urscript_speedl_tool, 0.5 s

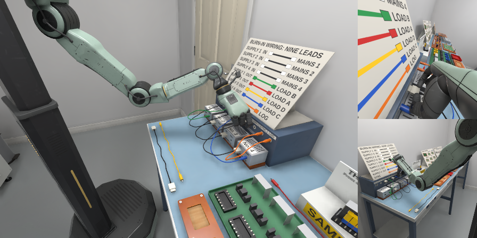R 266 435 638, 32 94 11, 27 2 -96, 7, tips 22 37 128, 24 74 131, 8 54 76, -14 52 68. Base. Camera 547, -2 53 85, 100 4 0

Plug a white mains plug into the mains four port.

speedl(in_tool([0.008, -0.001, 0.003, -0.01, 0.00, 0.04]), a=5)
rq_move(255)
set_thumb([0.000, 0.000, 0.000])
set_index([0.000, 0.000, 0.000])
set_middle([0.000, 0.000, 0.000])
set_ring([0.000, 0.000, 0.000])
set_base([0.000, 0.000, 0.000])
